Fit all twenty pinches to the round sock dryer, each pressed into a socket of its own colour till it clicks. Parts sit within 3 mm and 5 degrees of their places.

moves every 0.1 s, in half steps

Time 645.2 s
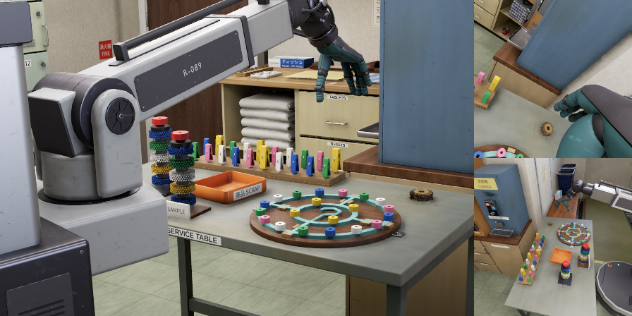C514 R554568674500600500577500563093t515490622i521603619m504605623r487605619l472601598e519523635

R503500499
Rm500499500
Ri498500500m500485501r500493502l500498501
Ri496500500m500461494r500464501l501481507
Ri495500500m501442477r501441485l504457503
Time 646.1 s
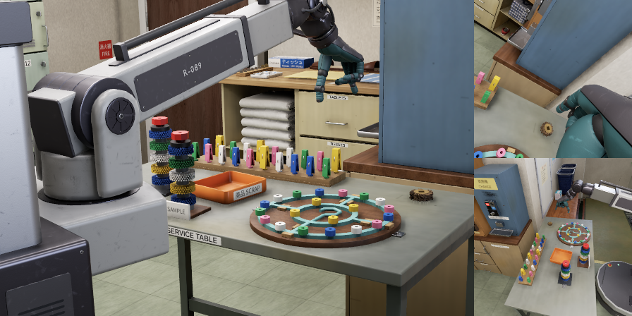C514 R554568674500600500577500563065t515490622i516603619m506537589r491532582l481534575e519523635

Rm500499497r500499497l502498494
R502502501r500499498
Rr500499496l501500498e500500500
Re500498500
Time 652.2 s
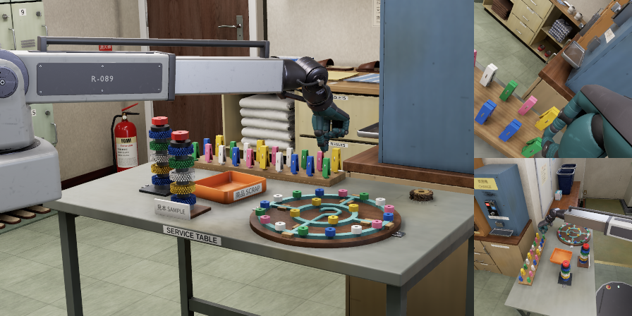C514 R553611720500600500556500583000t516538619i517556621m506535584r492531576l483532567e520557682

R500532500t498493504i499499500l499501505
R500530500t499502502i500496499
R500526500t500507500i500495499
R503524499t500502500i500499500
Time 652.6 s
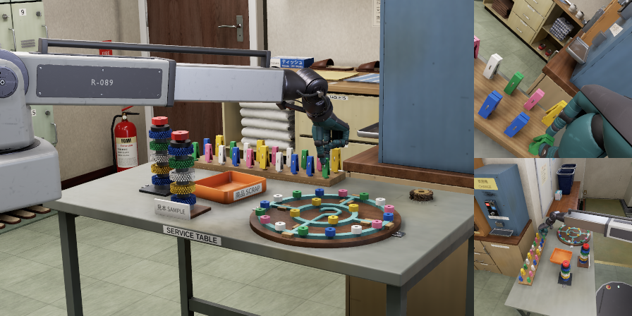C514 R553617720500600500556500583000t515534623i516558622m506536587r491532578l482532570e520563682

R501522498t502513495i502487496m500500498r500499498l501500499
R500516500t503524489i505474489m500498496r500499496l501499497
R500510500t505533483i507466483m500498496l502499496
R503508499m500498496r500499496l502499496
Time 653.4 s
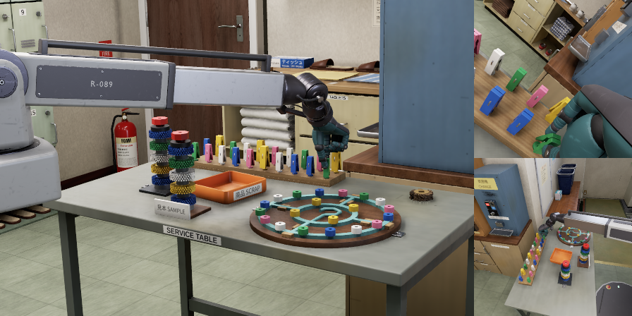C514 R553619720500600500556500583000t511535621i517557621m506533579r492530571l484530562e520565682

R503498499t510526488i504475489m501499496r500499496
R502486496t509522491i503478491m500499496r500499496
R500460485t509520491i503480492m500499496r500499496l500501498
R493438469t507519492i503482493m500500496r500500496
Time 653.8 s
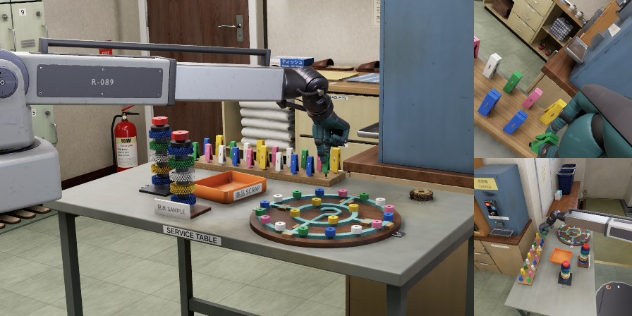C514 R553614718500600500556500583000t516534622i516557621m507532574r492528567l484530558e520562681

R486444440t504519493i502483494r500500496
R482458412501500498500t501518493i502484494m500500497l500501499
R479472400t501517494m500501498r500500497
R479480396t502516494i503484495m500501498
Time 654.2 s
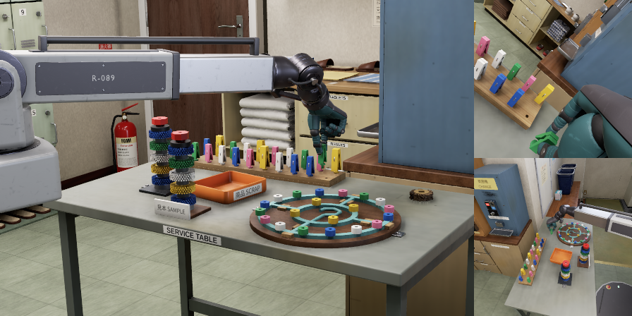C514 R548605699501600501556499583000t517534622i516558621m507532571r492529564l483531556e514553665

R477488395t501516494
R477492395500500500500
R477496395t501516494i502485495
R477498393500500500500
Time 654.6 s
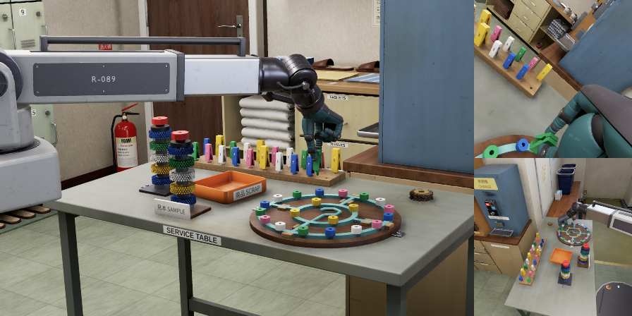C514 R543603676501600502556498583000t516533623i517557621m507533570r492529564l483531556e507552644

R479500396i502486495
R479500396
R477502395500498500500
R477504395
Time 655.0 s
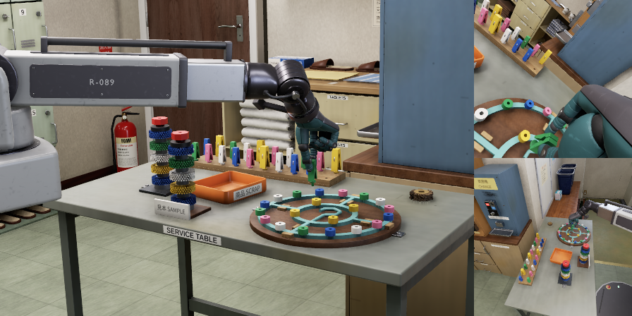C514 R537603653502600503555497583000t515533622i518557621m507533570r492529564l483531556e501552624

R477506395500500500500
R479506396
R479510396
R480514396499500502500
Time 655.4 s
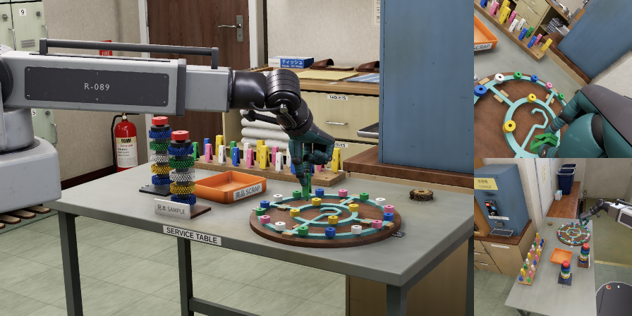C514 R532605630503600503555496583000t515533622i518557621m507533570r492529564l483531556e495553605

R481520405
R484526420500500500500
R490530450
R496530479t504517494i500487495
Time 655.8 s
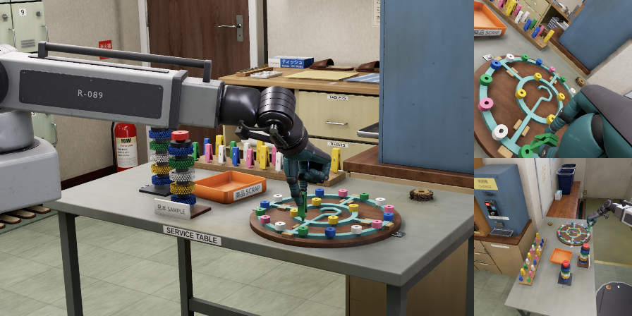C514 R529610615503600504555495583000t515533622i518557621m507533570r492529564l483531556e491557591

R500518496
hold
hold
hold
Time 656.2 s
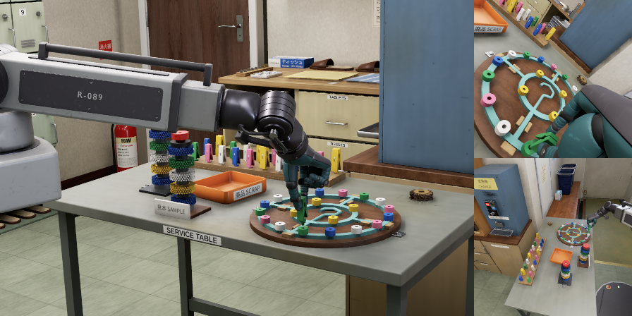C514 R529612615503600504555495583000t517533622i516558621m507533570r492529564l483531556e491559590

hold
hold
Rt501516494
R503502503
hold
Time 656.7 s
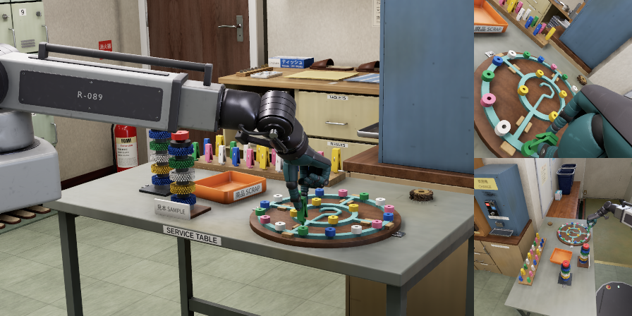C514 R529612615503600504555495583000t517533622i516558621m507533570r492529564l483531556e491559590

hold
hold
R503498503492500503500
R504496506482500506500
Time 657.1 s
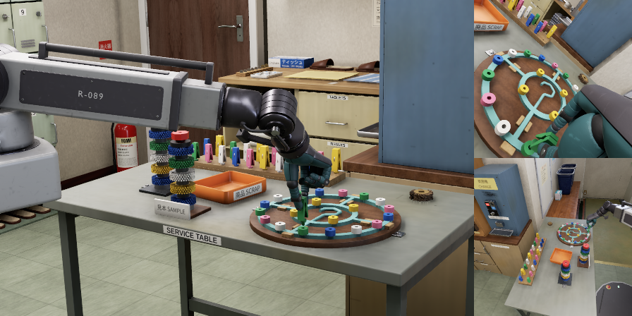C514 R529612616501600500555500583000t516534622i516558621m507533570r492529564l483531556e492558591

R503496508480500507500t500515494
R503498508480500507500
R502502505
R501504503
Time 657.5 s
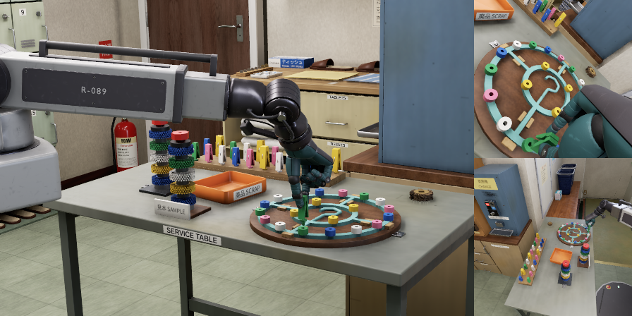C514 R529612616497599489555511583000t515534622i516558621m507533570r492529564l483531556e494555597

R501508503
R502512501
R502512501
R502512501
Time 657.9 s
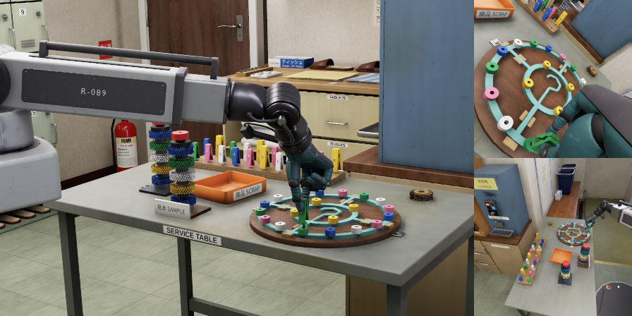C514 R529613616497599489555511583000t515534622i516558621m507533570r492529564l483531556e494557597

hold
hold
R502504501
R502498501
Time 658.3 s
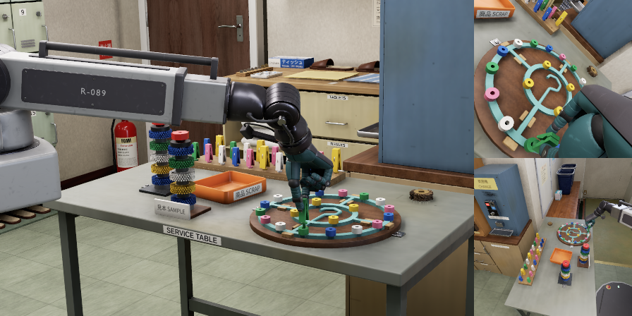C514 R529613616497599489555511583000t514534622i516558621m507533570r492529564l483531556e494557597

R502494501
R500490500
R500492500
hold
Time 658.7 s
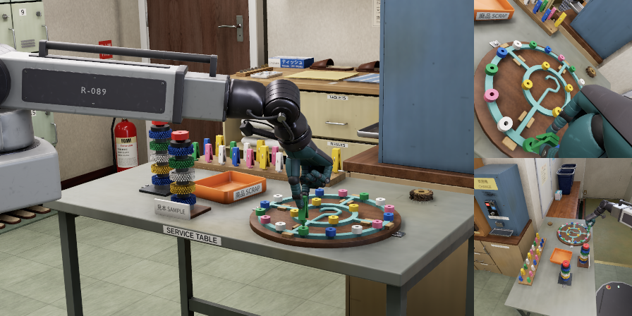C514 R529612616498599489555511583000t514534622i516558621m507533570r492529564l483531556e494555597

hold
R501502503502500501500
R503504503504500500500
R501508503504500500500
R502510501
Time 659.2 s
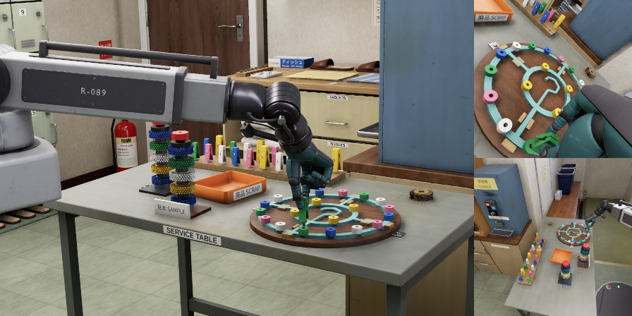C514 R529613616498600491555509583000t514534622i516558621m507533570r492529564l483531556e494557596

R502512501
R502512501
hold
hold
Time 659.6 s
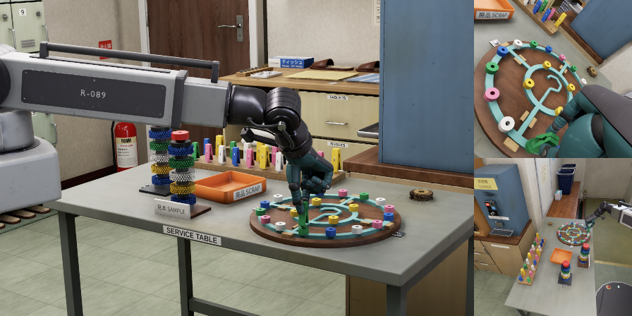C514 R529615616497600491555509583000t514534622i516558621m507533570r492529564l483531556e494558596

hold
R501508503t504525490i505475490m500500502r499501500l501500502
R501514503t506537480i508463480
R500520500t507540477i509459476m500500501r500501499
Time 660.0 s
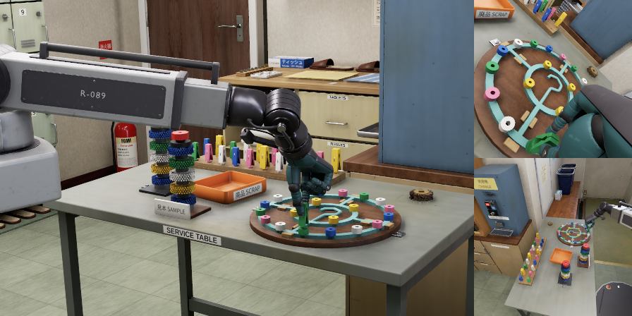C514 R529616617498600492555508583000t514534622i517557621m507533571r492529565l483531557e494559596

R500528500t508540476m500500499r500500498
R502530501
Rt509540476l501500500
R503522499
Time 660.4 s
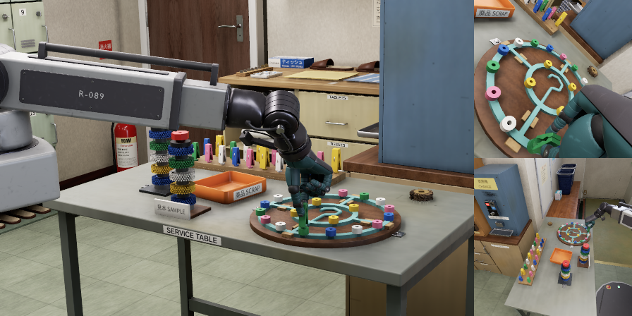C514 R529616617498600492555508583000t512534621i517557621m507533571r492529565l483531557e494560596

R503514499
R503514499
hold
hold
R502504501
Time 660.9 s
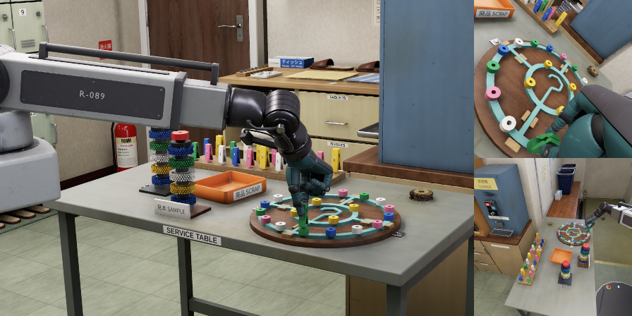C514 R529616617498600491555508583000t513534621i517557621m507533571r492529564l483531557e494560596

R502494501
R503494499
hold
hold
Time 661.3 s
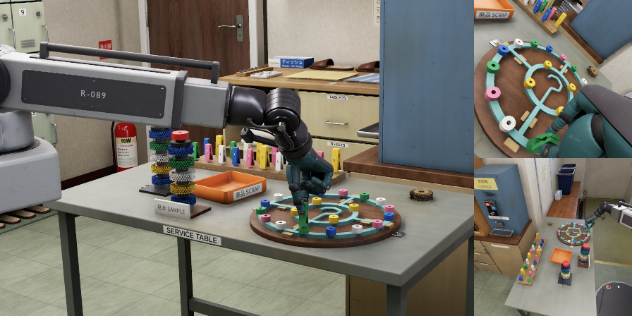C514 R529615617497600491555508583000t513535621i517557621m507533571r492529564l483531557e494559596

R502498501
hold
R502496501
R502494501
hold
